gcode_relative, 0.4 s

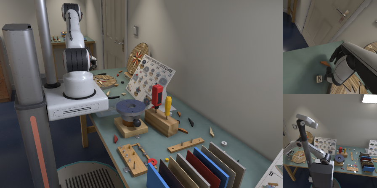R 275 704 857, 8 3 -100, 86 51 8, 11, tips 24 43 155, 25 90 157, 9 62 105, -14 57 93, -30 56 85. Base. Camera -112 -1015 1434, 43 80 -41, 89 -45 4

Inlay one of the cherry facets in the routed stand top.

G91 G1 X-3.0 Y17.3 Z-10.4 A0.1 B0.2 C2.6 S11.4
